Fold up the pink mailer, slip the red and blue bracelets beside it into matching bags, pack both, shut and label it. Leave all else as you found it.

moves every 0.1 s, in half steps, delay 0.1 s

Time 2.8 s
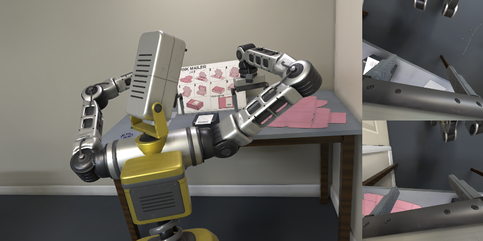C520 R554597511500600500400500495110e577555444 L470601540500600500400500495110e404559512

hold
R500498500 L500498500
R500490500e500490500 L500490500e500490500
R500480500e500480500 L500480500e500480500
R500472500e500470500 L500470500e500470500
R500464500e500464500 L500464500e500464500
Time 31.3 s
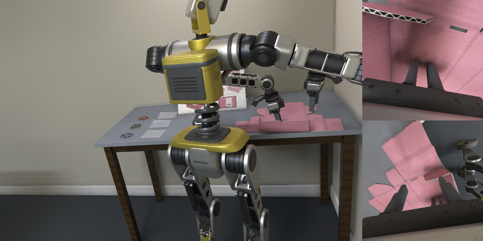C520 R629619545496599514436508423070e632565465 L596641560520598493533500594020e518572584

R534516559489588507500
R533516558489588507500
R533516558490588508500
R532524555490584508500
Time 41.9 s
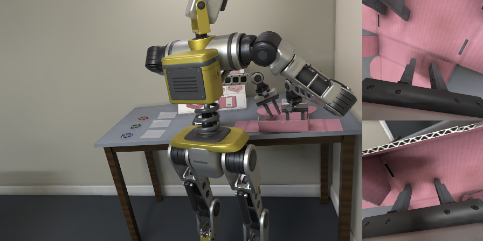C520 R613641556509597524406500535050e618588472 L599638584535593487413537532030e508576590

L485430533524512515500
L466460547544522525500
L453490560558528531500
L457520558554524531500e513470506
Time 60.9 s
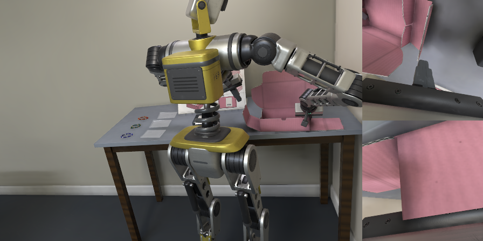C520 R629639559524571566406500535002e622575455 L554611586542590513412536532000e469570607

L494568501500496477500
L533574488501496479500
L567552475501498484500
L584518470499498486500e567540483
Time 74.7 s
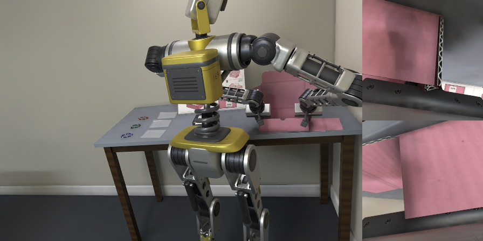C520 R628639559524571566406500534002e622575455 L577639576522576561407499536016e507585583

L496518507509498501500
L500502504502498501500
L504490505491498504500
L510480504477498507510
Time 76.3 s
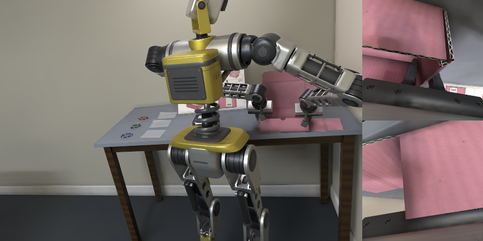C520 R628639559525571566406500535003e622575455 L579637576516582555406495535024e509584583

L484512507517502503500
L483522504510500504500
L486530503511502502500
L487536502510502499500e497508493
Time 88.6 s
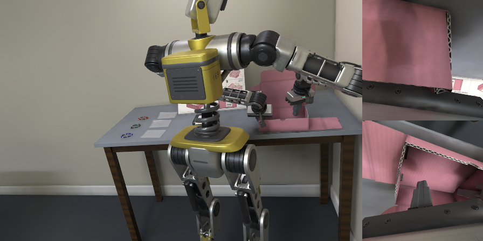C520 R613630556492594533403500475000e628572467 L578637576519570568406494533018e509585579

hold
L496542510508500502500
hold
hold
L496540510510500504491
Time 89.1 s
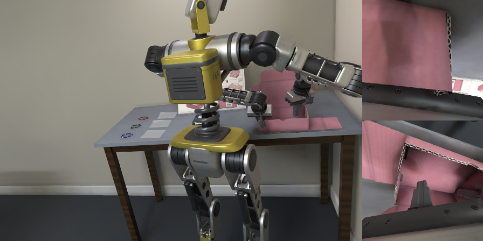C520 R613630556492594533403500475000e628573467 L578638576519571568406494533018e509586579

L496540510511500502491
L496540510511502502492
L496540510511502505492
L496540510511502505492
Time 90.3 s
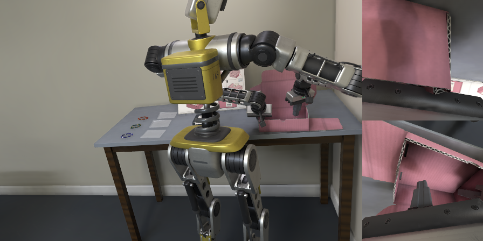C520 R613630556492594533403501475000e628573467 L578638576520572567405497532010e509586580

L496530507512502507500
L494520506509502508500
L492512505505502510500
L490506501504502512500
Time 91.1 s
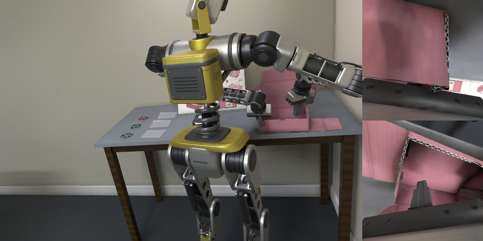C520 R613630556492594533403500475000e628573467 L577637576519572566406495533010e508586580

L496514507507500507508e509496496
L498522508510502504500
L498528511512500503500
L498536511513500501500
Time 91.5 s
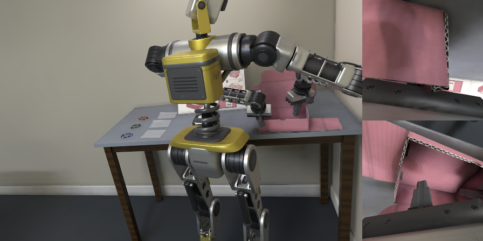C520 R613630556492594533403500475000e628573467 L577638576519572566406495533011e509585580

L498540511
L497544512512500503500
L498552515518500502500
L500558519521500501500
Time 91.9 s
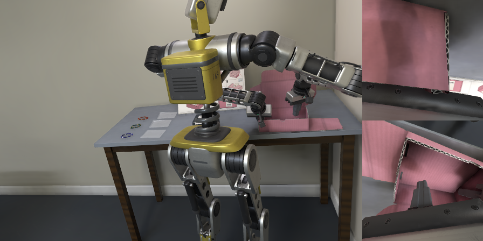C520 R613630556492594533403501475000e628573467 L577638576520571567406495533011e509586580

L505504503499500502500
L503504502
hold
hold
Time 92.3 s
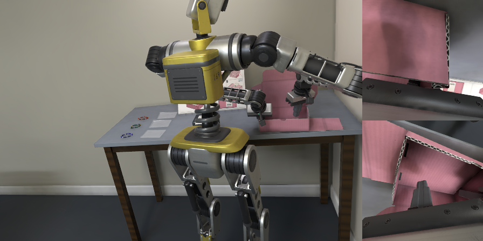C520 R614631556491594533403500475000e628573467 L579638576521573565406497534010e508586581

hold
R500474496 L497512501500500500505
R496444491 L497516501497500498500
R496430491
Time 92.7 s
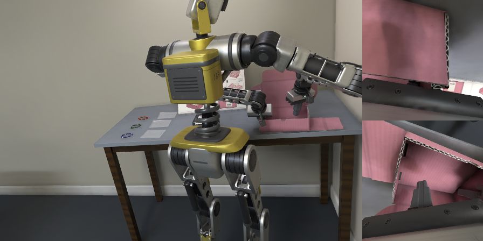C520 R613628556491594533403500475000e629572466 L579638576521573565406497533010e508586580

R498436492499502502540 L496514500
R507462497494514501540 L496514500502500501500
R516490505491526504540 L493514503
R520504510490532505529 L477514514502502501500
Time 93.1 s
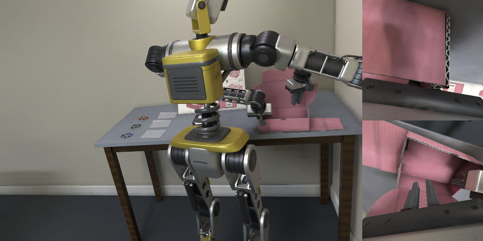C520 R613615554493594532402500479031e631566466 L579638576522574564406499533009e508586581

R521506508488534504500 L458514530e461498532
R519504507489534503500 L446512542502504504500e453494542
R521506508489534503500 L447512545e450494540
R521508508488534504500 L448512543502502501500e449494537
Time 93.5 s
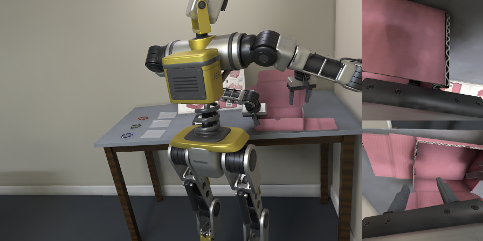C520 R617616556497597526400496503060e631570471 L572638580523574564406499535009e501586586

R521510508488534504500 L448510543502502501500
R521516508491530504500 L448510543
R520524505492526502500 L448510543503502502500
R518536502493520503500 L448510543
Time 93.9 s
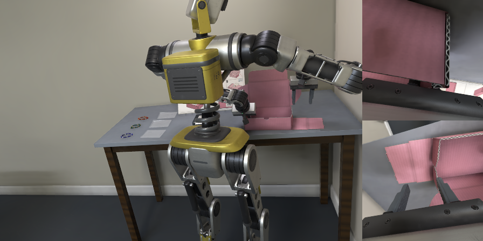C520 R622618557499598518404494527060e630573476 L563638588525574563407500537009e491584594

R513548501496514502500 L451508541503502502500
R512556500 L467508527
R509556496498502499500
R507536497
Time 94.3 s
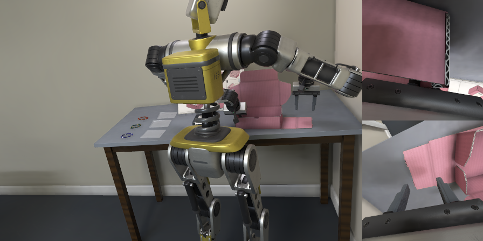C520 R625627557499599515408493538060e628576477 L554638595525574563407500538009e481582598

hold
hold
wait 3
R499498502
hold
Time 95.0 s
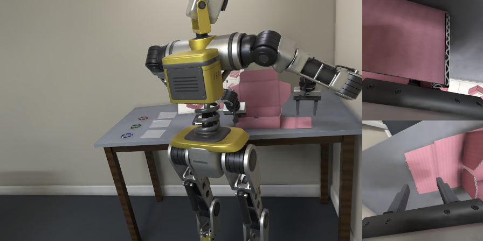C520 R626632557500599515408494538060e627577477 L554638595525574563407499538009e481582598

hold
hold
R500522500500498500500
R502542501
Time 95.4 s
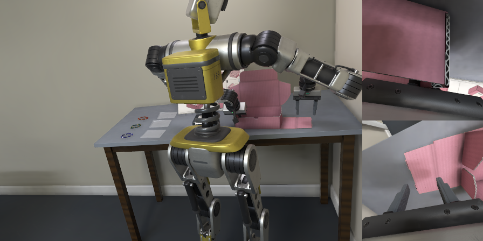C520 R625632557500599515408494538060e627577477 L554638595525574563407499538009e481582598

R499550502500498500500
R499544502
R497530501
R493516503
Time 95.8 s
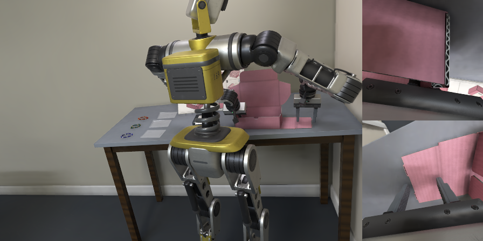C520 R625641557500599515407494537060e626580477 L554638595525574563407499538009e481582598

R483506508
R471506513
R471500513 L497508505
R481494507
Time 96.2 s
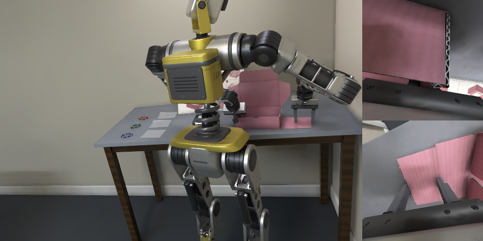C520 R623642558501599514407496537061e625581478 L554638595525574563407499538009e481582598

R484486507
R484478507
R483470508
R481464507
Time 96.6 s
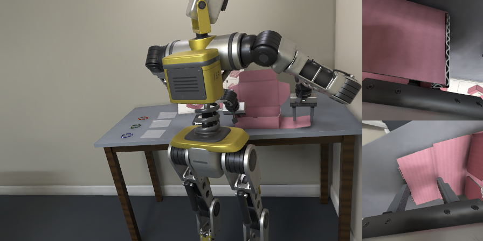C520 R622638558502599514407497537061e625581479 L553638595525574563407499538009e480582598

R478462510
R477464511
R474468512
R471474513
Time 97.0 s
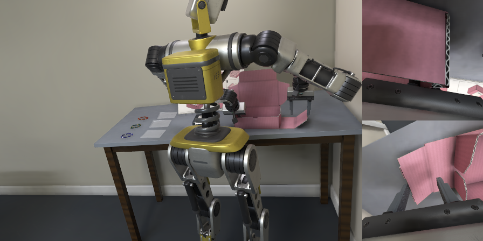C520 R619631560501599514407496537061e626579480 L553638595525574563407499538009e480582598

R468488513
R471502513502500504460
R487516506
R497530501501498506460
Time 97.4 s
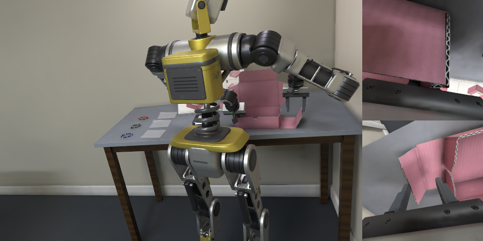C520 R615627561502599515408496538041e626580482 L553638595525574563407499538009e480582598

R507544497500498507476
R512526496503500507500
R504518498
hold
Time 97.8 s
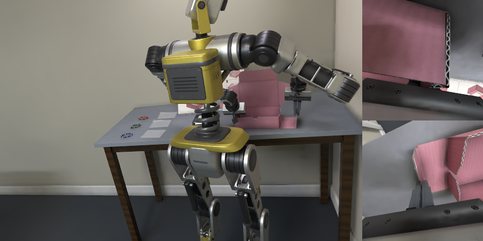C520 R616632561498599516407492537002e625581481 L553638595525574563407499538009e480582598

R501516498
hold
hold
R500512500
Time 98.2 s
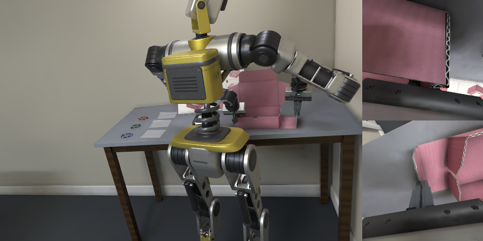C520 R616632561497599516408491537002e625580480 L553638595525574563407499538009e480582598

R496490502498500496500
R491466504497500493500
R479446508496498491500
R466442514496498488500
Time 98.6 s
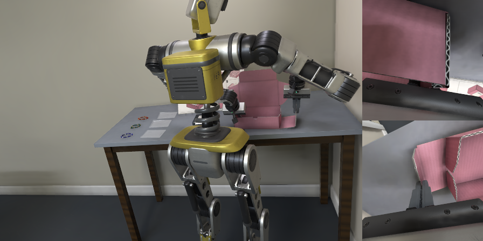C520 R615627561501599514407496538002e626580482 L553638595525574563407499538009e480582598

R452450520494498487500
R442460525494498487500
R434474527496498488500e485504570
R434486527495498492528e491494565
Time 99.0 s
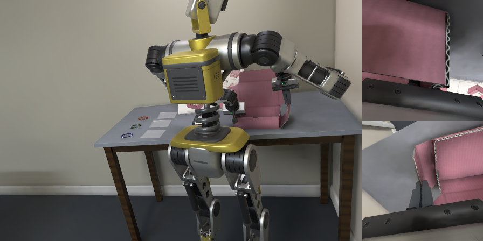C520 R606617565514599509408510538002e625581493 L553638595525574563407499538009e480582598

R459498517504498509500e501492517
R494500506513498529500e514492466
R541480506521500534500
R571466511523500531490
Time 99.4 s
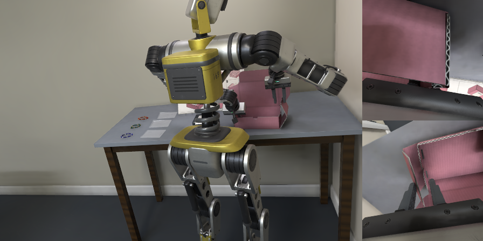C520 R601615568506599513407500537030e624579498 L553638595525574563407499538009e480582598

R587472504523502528500
R588486491524502526500 L502508501502500501500
R587498476522502525500 Le506496501
R583508472522504525480
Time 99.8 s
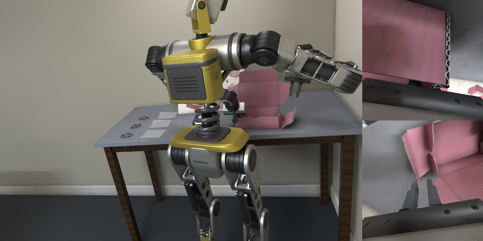C520 R618610567486594530410475536020e630574483 L553638595525574563407499538009e480582598

R567530475520504524500
R543550484519504523500
R506568499517504518500
R469574512515504514500
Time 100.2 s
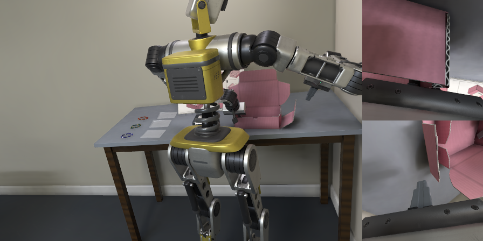C520 R631617563471585543417455533000e630572470 L553638595525574563407499538009e481581599

R435552526512504512500
R415520535510504511500
R418492534506502509500
R432482526502500508520
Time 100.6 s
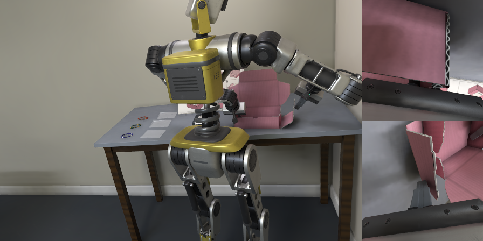C520 R616625568465578551422445531000e625579469 L553638595525574563408499538009e481581599

R446488523501498506500
R456504518501498503540
R480512509499500502530
R499512502500500500508
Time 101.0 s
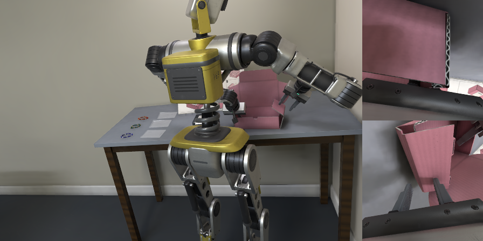C520 R607624572463577552424443530046e623582472 L553638595525574563408499538009e481581599

R490504505
R466498514500500500505
R456504518498500496500
R464518516497502489500
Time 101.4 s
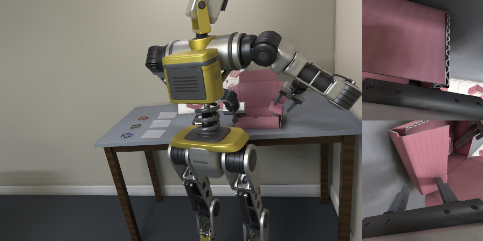C520 R601624574463577552424443530059e622584473 L553638595525574563408499538009e481581599

R478526510496504472500
R488524504497506456491
R496520502497506444500
R500520500499506441491
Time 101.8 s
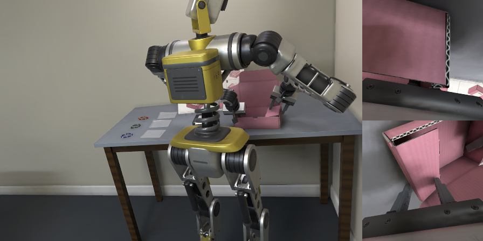C520 R597629576484585551413463534050e620587476 L553638595525574563408499538009e481581599

R503520499502506443500
R503520499505504449490
R507524497512502465500
R505528496517498484500
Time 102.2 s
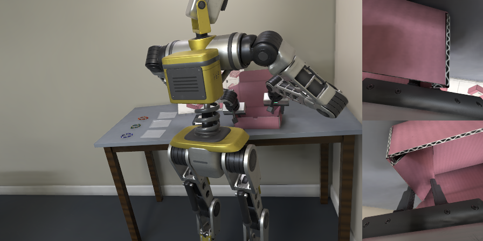C520 R599631575521581554407499538034e615592479 L553638595525574563407499538009e481581599

R503534495508498498500
R504534498496500502497
R503526499
R506516499496498502469
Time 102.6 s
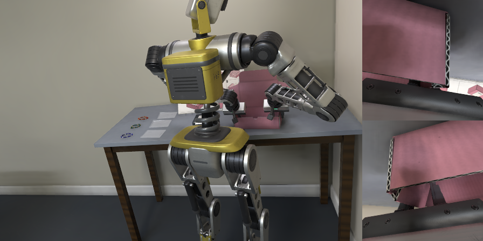C520 R599637575523578558407500537031e613594476 L553638595525574563407499538009e481581599

R509508496500498500500
R502504497502498501500
R504502498
R504500498
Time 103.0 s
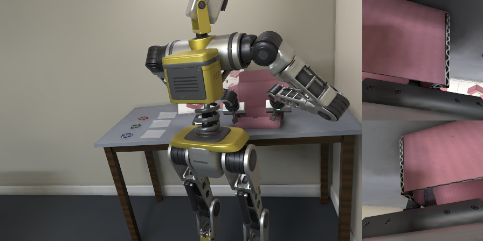C520 R601637574523578558407500537009e614593475 L553638595525574563407499538009e481581599

R504500498500500500500
hold
hold
hold
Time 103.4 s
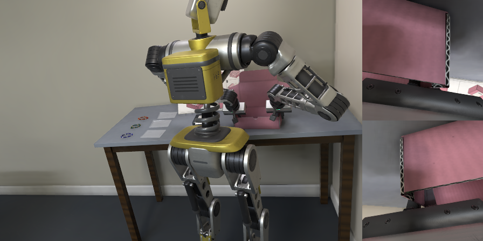C520 R601637574524578558407501537008e614593474 L553638595525574563408499538009e481581599

hold
hold
R502506501506498499508
R502514501511498497500
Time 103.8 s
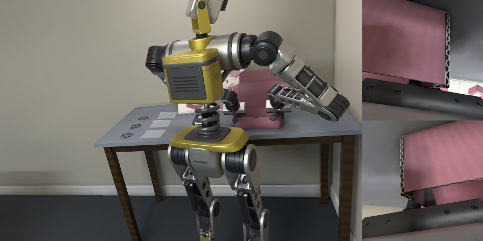C520 R602637574524578558407501537009e614593474 L554638595525574563407499538009e481581599

R503526499511500497508
R501534498507500497500
R501536498
hold
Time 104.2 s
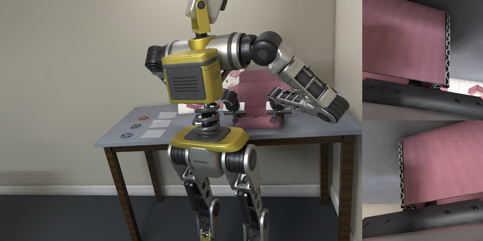C520 R602638574526574562407500538010e612593472 L554638595525574563407499538009e481581599

hold
hold
hold
hold
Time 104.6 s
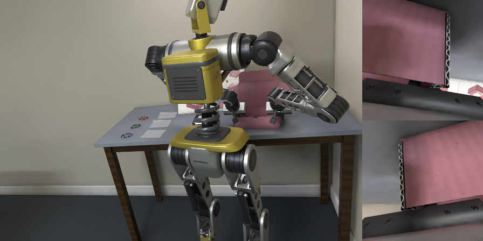C520 R602638574526574562407500538010e612593472 L554638595525574563407499538009e481581599

R501514498500498500521 L497504493502500501521
R501500498499498502500 L495500490502498501500
R500494500 L495500490
R499490497 L496494491
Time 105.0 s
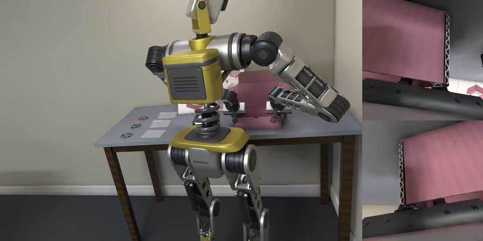C520 R602638574524575561407500537031e613593472 L553638594524574563407499537030e481581599

R491464476 L491468473
R480434452500500500506 L481438451503500499540
R470416442497502501500e522472476 L475420445502506501540e507488507
R463416449490504501500e514486499 L471420459501516503540e497474520
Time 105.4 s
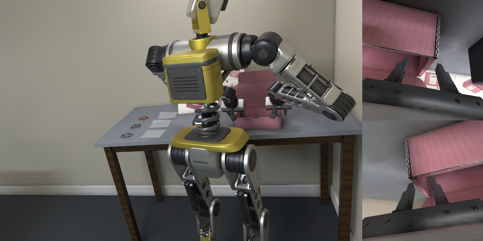C520 R600630569524575562407500537037e615590468 L551631588524573563407498537060e482582598

R450422471479510504500e492522559 L468430494499538506540e455446543
R441428489470516503500e467546614 L467442522498554508500e414424555
R449448499473512502500 L474462526499546506500e420432542
R469470500483508501500 L487480518499528502500
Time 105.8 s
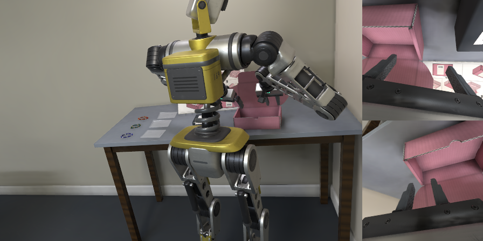C520 R590614562527582550410503543037e614593478 L544616585536575555419496559110e473572606

R484484499489506503500 L495490509499518502500
R485484502490504501500 L494490510499514502500
R475480510492502502500e514480558 L493490512501514503500
R472482511493500503500e565426573 L491490511501514503500
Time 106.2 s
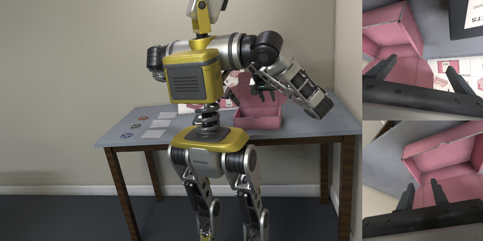C520 R584608562528588539412507547037e609596491 L542612589544576547431495572110e464564609

R487486499490506501500e587394572 L492492509499516502500
R494490491487508502500e556414558 L494492510499516502500
R486484496486508503500e527438555 L491490511499516502500
R471474501483508504500e516422578 L485482517500526504500
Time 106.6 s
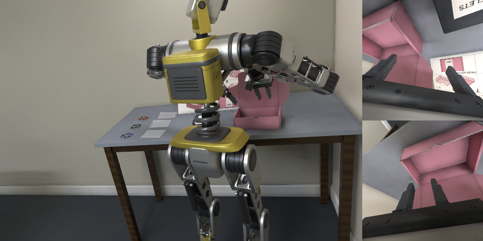C520 R581605562529590533413510549037e622580506 L541610590548577542439494579110e457559610

R463462503479510504500e508402594 L481476523499536506500
R458456503475512503500e494402593 L477474526497540505500
R454452502472514504500e476408589 L474472526497544505500
R447444502469516504500e466412582 L471468532499550506500
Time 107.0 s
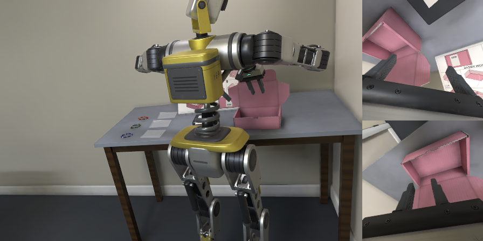C520 R573597562529595515418516554037e623562523 L536605595554579527463494593110e443548609

R441440501468516506500e454414575 L469464535499554506500
R441442501468516506500e449424563 L470464533499554506500
R443444500469514504500e452430551 L471464532499552506500
R455452500474512505500e460442539 L469466530498552508500
